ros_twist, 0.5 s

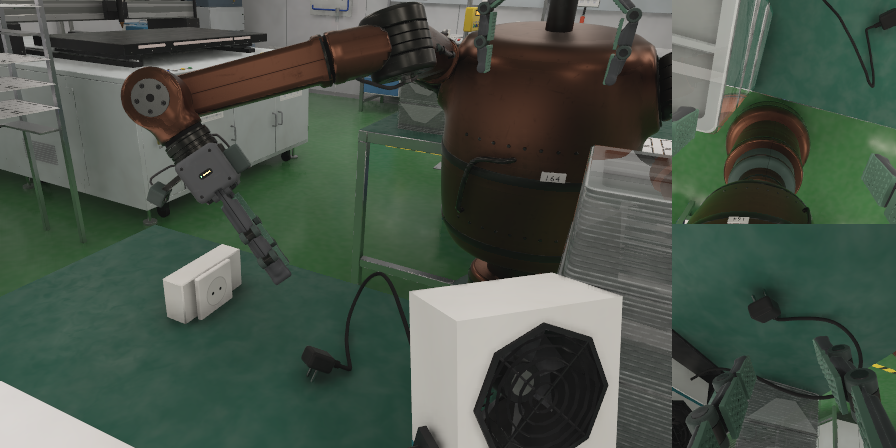R 698 -247 922, -14 58 -80, -79 -55 -27, 57. L 511 38 1180, 0 0 -100, 0 -100 0, 138. Camera 1225 114 1269, -81 -41 -41, -47 88 3

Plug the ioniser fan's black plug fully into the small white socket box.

right_twist: {linear: {x: 0.046, y: 0.078, z: -0.102}, angular: {x: 0.12, y: 0.06, z: 0.44}}
right_gripper: {position: 0.057}
left_twist: {linear: {x: 0.000, y: 0.000, z: 0.000}, angular: {x: 0.00, y: 0.00, z: 0.00}}
left_gripper: {position: 0.138}
